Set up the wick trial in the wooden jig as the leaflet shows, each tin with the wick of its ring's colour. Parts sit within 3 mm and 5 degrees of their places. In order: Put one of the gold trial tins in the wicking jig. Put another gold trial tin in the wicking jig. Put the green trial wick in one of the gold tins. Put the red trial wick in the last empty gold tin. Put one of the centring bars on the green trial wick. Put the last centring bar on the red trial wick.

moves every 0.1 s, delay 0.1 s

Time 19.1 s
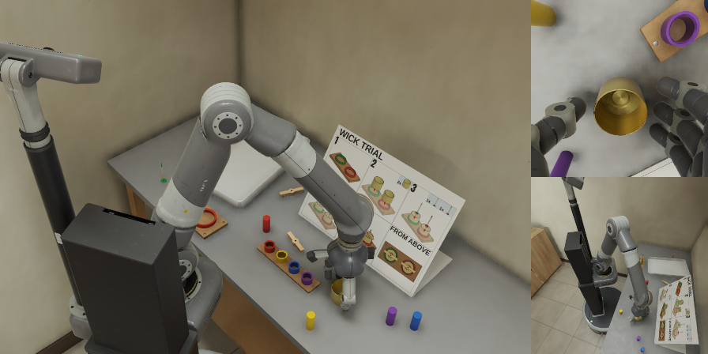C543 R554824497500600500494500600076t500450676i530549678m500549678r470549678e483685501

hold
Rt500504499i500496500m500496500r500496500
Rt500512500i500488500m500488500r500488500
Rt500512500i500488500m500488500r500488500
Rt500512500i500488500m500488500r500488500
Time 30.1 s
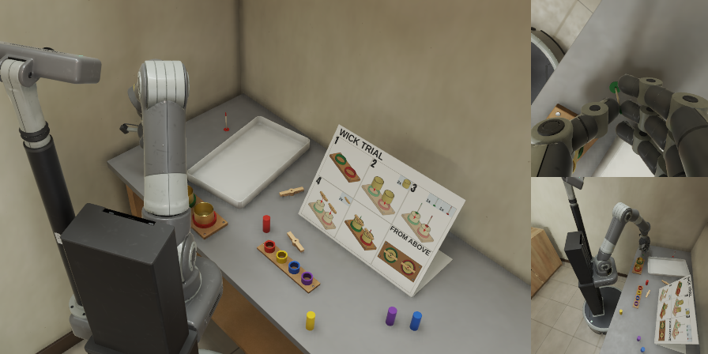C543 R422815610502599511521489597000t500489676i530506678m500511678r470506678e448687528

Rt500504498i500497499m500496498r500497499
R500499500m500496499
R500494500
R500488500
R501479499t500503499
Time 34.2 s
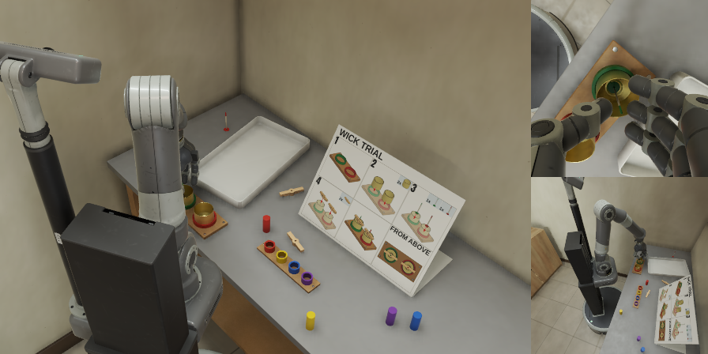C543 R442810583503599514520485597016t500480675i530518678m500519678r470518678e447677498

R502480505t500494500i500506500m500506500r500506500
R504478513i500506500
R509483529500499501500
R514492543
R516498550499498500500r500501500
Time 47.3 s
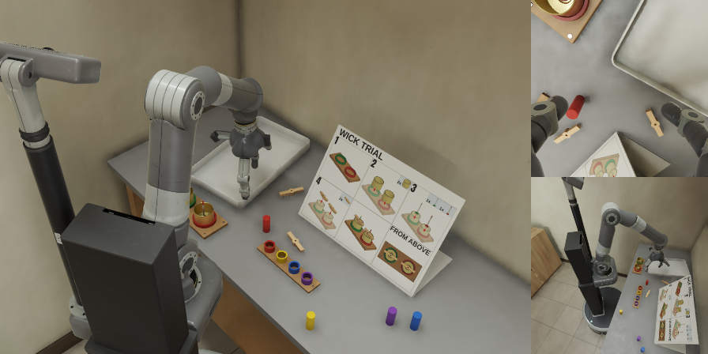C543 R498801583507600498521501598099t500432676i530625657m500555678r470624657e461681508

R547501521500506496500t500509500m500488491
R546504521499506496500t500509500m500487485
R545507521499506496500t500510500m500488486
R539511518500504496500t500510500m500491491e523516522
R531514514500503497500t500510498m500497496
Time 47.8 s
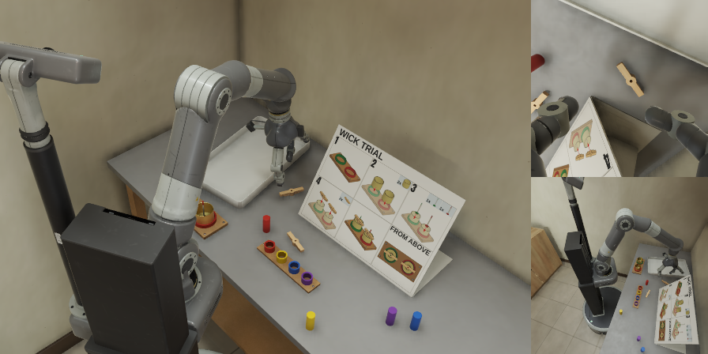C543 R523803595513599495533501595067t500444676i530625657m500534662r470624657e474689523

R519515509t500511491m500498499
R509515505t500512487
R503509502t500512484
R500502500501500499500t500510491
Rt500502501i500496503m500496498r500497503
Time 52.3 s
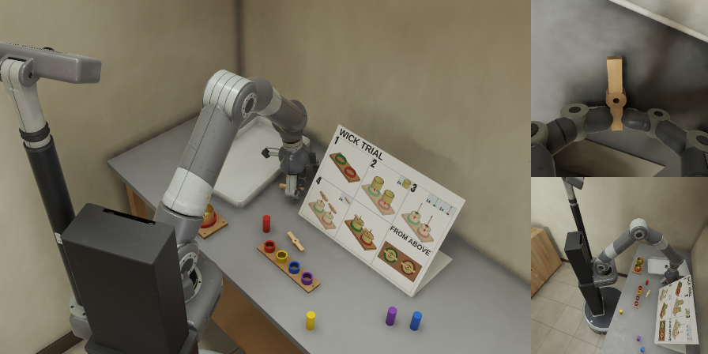C543 R530830598515599495535499594007t500481657i530612667m500511660r470601673e482698534

R492463499499503500500i500492505r500495503
R484457497499505500500i500492505
R475458495500507500500i500492505
R465464493500508500500i500493504
R457474492499508501500
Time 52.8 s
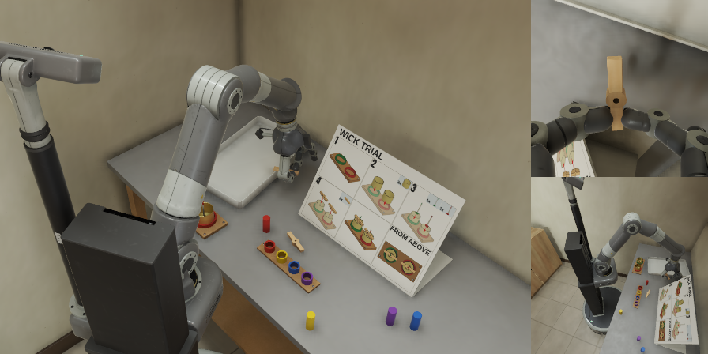C543 R521809596515599494543499590007t500481657i530601674m500511660r470595676e471688524

R452483491499508501500
R450491490499509500500
R448496490499509500500
R448499491499508501500
R448499490500508501500
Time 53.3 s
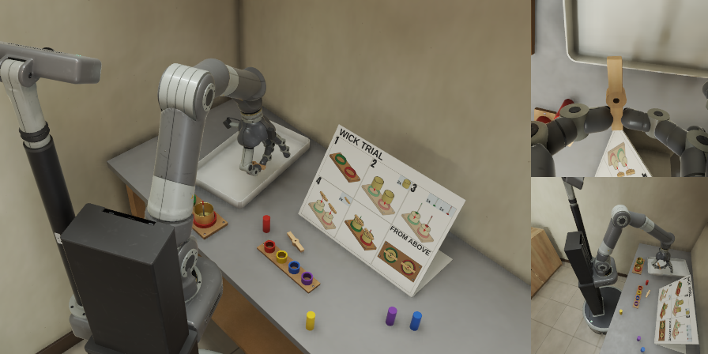C543 R497802591514599492556499583007t500481657i530598675m500511660r470595676e461683516

R448500489500509501500
R448500490499509501500
R449501491499508501500
R449502490500508501500
R452503490500507500500
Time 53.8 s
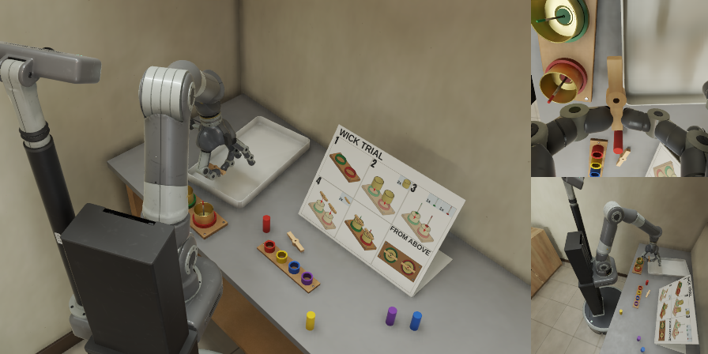C543 R468802585512599489568500573007t500481657i530598675m500511660r470595676e452680510

R458505491499505500500
R468507494499503501500
R479508496
R488506498
R496503499
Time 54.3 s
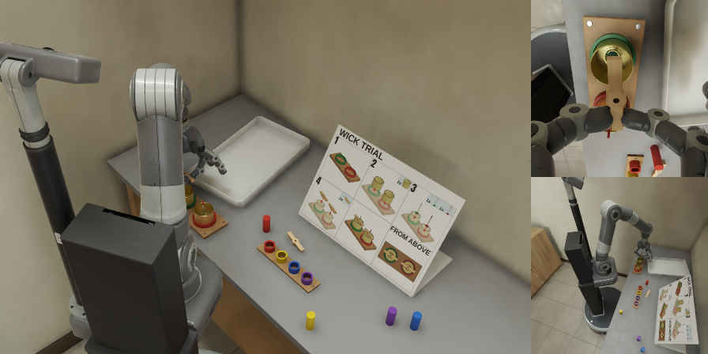C543 R447806581511599488574500567007t500481657i530598675m500511660r470595676e448680509

hold
hold
R500500500
R499503500501502500500
R499508498501506500500
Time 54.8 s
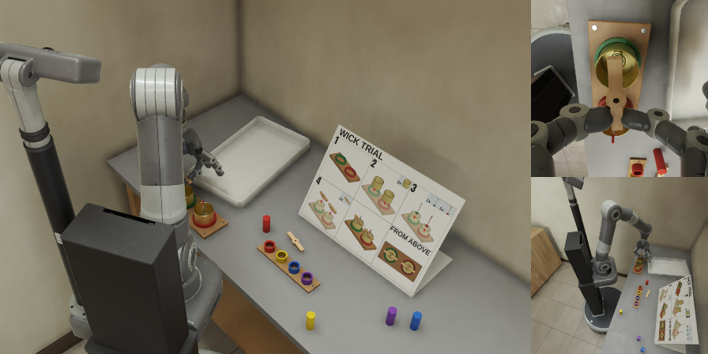C543 R447806580511599488575500567007t500481657i530598675m500511660r470595676e448680509

R500510498500507500500
R500510499
R500509500
R500508500
R500508500
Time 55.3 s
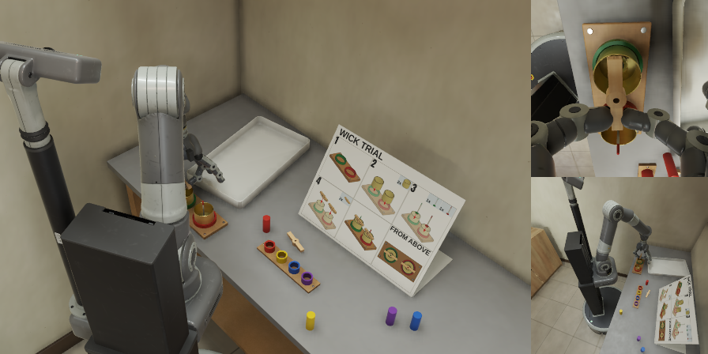C543 R446812580510599488579500561007t500481657i530598675m500511660r470595676e448681513

R500509500
R500509500
R500509500
R500508500
R500508499
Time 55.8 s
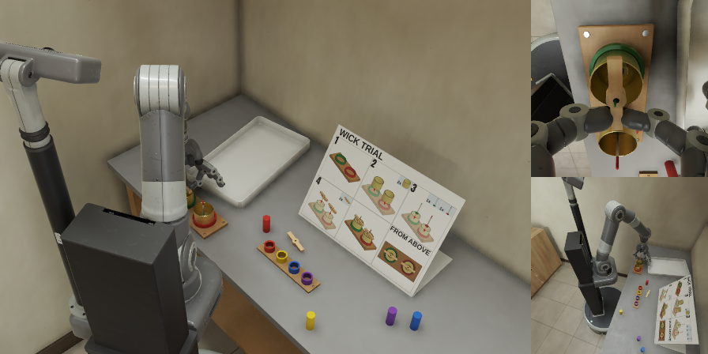C543 R446817580510599488579500561007t500481657i530598675m500511660r470595676e449682516

R500507500t500503499m500495497
Rt500499500m500499500
Rt500498500m500501500
Rt500497500m500503500
Rt500496500m500504500
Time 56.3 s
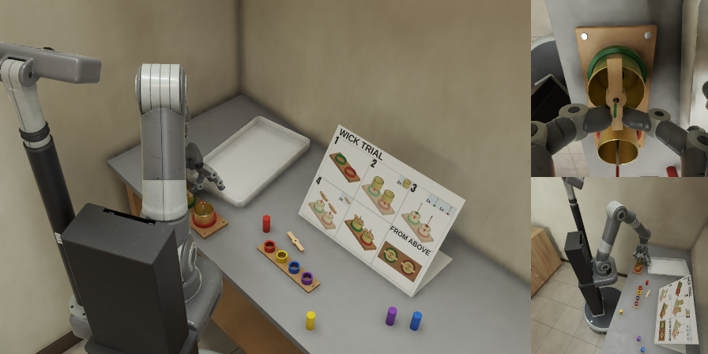C543 R446819580510599488579500561009t500480658i530598675m500512661r470595676e449682517

Rt500495500i500508496m500508499r500508496
Rt500497500i500516491m500506500r500517491
Rt500501500i500516490r500523486
Ri500512492
Ri500506495r500513490
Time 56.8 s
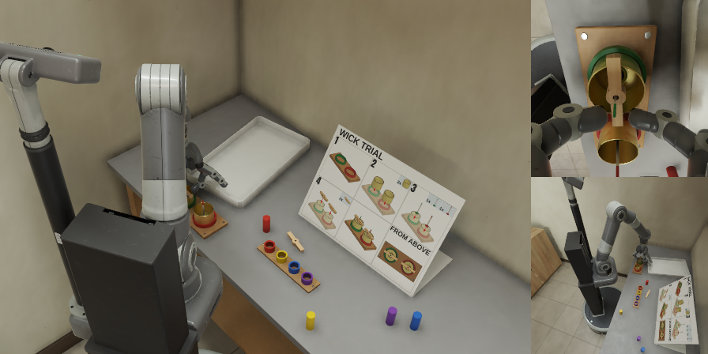C543 R446819580510599488579500561021t500476658i530611668m500520660r470610669e449682517

Ri500507495r500508493
Rr500506495
Ri500505496
Ri500505496r500502498
Ri500505496
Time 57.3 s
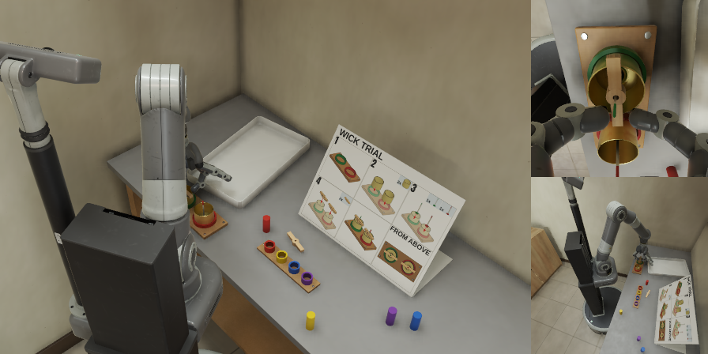C543 R446819580510599488579500561019t500478658i530617664m500520660r470624657e449682517

R500496500i500505496
R500490500i500505495
R500480499t500495500i500504496m500505500
R500470499i500504496
R507471493500497500500
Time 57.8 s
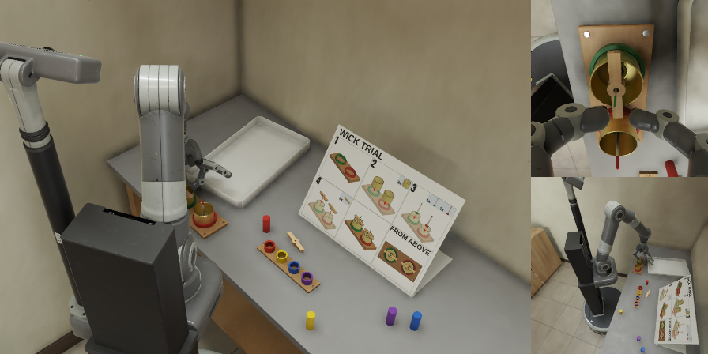C543 R446814580510599488579499561020t500477658i530620661m500521660r470624657e448681514

R519482480500492500500
R525493475499487501500
R521498478500483501500
R516500484500482500500
R513499486500482500500i500505496
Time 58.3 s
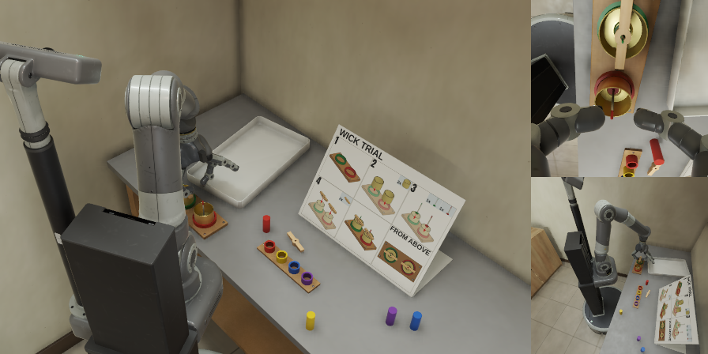C543 R456805570511599491563500577029t500473658i530621660m500525660r470624657e447677496

R513499487500481500500
R512500487500481500500
R512500487500482500500i500501499
R513500488500482500500
R514500487500481501500
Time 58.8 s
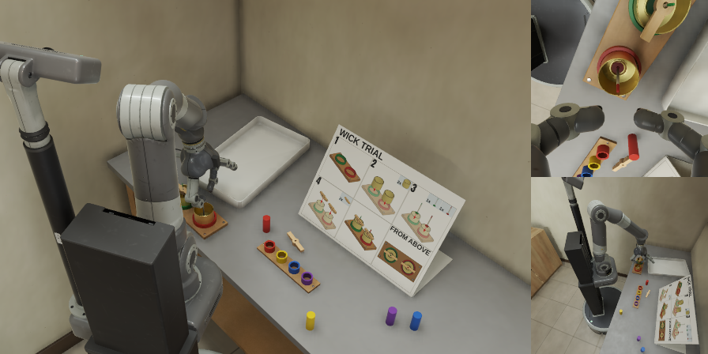C543 R463805563513599496532499595029t500473658i530625657m500525660r470624657e445676487

R514500488500481501500
R514500489500482500500
R514500489499482500500
R515500489499482500500
R516500490500482501500
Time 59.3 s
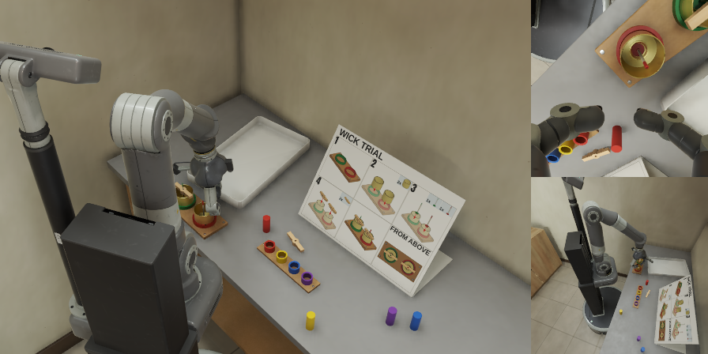C543 R471805557512599501495500600029t500473658i530625657m500525660r470624657e444676480

R516499491500481501500
R515500492500481500500
R516500493500482500500
R517500493499482500500
R517500494499481500500
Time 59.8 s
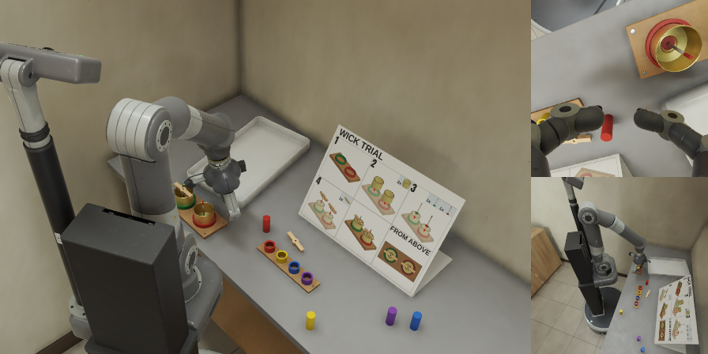C543 R480805552509599505460499592029t500473658i530625657m500525660r470624657e445677476

R517500495500481500500
R517500495500482500500
R518500496499482500500
R518500497499481500500
R518500497499481500500
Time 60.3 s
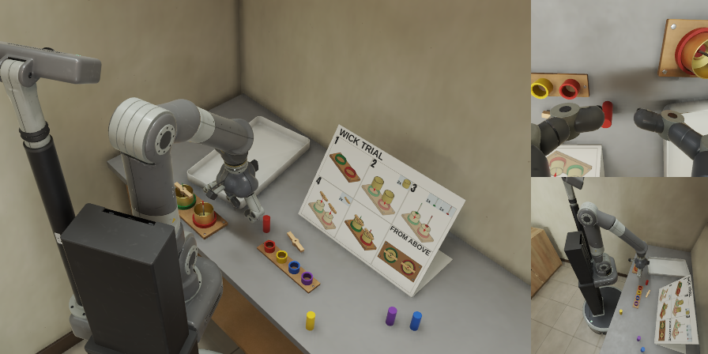C543 R490805550506600507430500571029t500473658i530625657m500525660r470624657e447677477

R518499498499482500500
R518499499499482500500
R518501500499481500500
R518500500500481500500
R518500500499482500500
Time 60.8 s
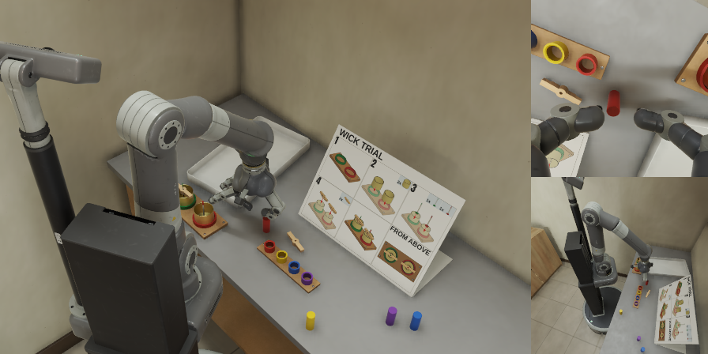C543 R499805549503600507409500541029t500473658i530625657m500525660r470624657e450676483

R518500500499482500500
R518501500499481500500
R518501501500481500500
R518502500500482500500
R519503500499482499500
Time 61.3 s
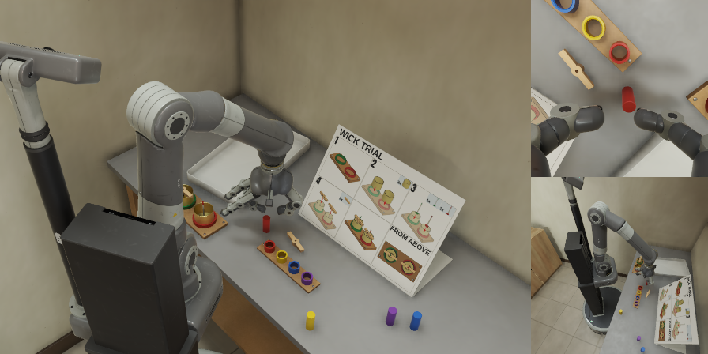C543 R509806550500600507400499506029t500473658i530625657m500525660r470624657e453677491

R516503500499485499500
R510503501500491500500
R507503500500495500500
R506503500500496499500
R506503500500496499500
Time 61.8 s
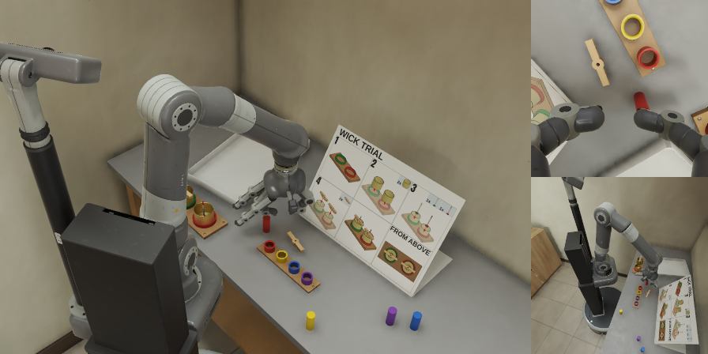C543 R516807550499600505401499486029t500473658i530625657m500525660r470624657e456678497

R506502500500496500500
R506502500500496500500e507501503
R507503500500496500500e509501500
R507503500500496500500e510502499
R506507501500497500500e512502500
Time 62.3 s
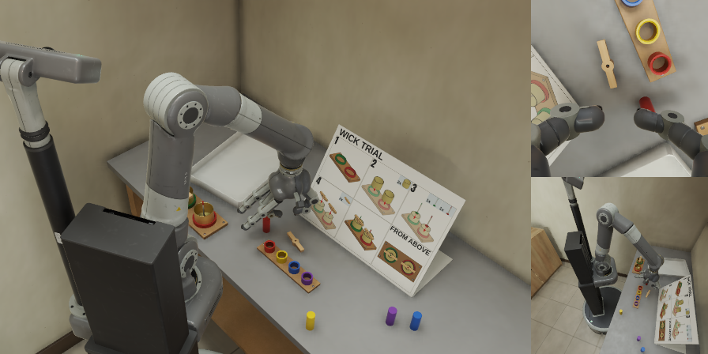C543 R520809550498600505403500477029t500473658i530625657m500525660r470624657e460679499

R506512500500498500500e514503502
R505510500500498500500e511502501
hold
R500500500
hold
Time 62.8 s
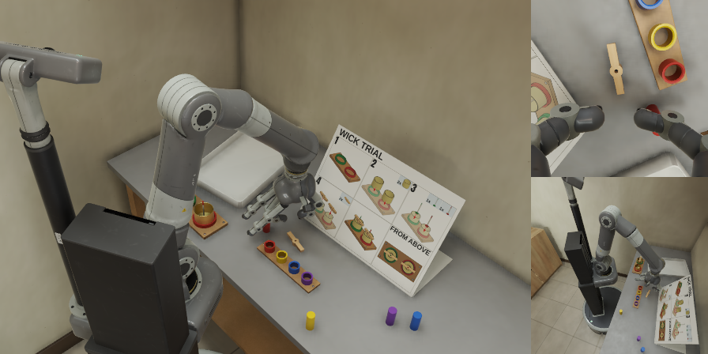C543 R522813550498600505404500473029t500473658i530625657m500525660r470624657e465679499

hold
R500505500
R499512500
R500522500500501500500
R500529500t500501500m500499500
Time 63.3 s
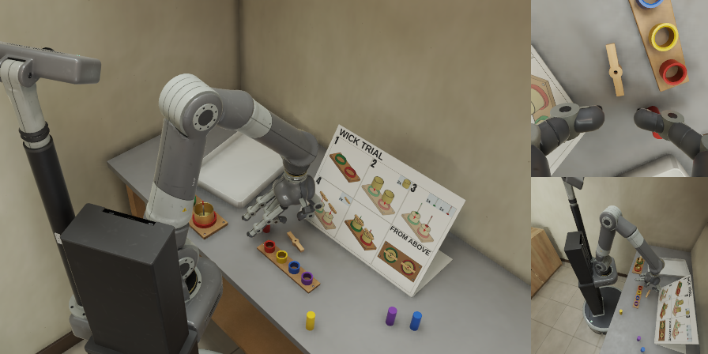C543 R522816550498600505404500474029t500473658i530625657m500525660r470624657e468681502

R500531500i500499501m500497499r500500501
R500529500t500503499i500497503m500494498r500497503
R499522500t500501500i500499500m500498499r500500501e516507507
R499515500t500504499i500498502m500495498r500496504e512505503
R500508499t500501501i500502498m500502501r500501499e507502501
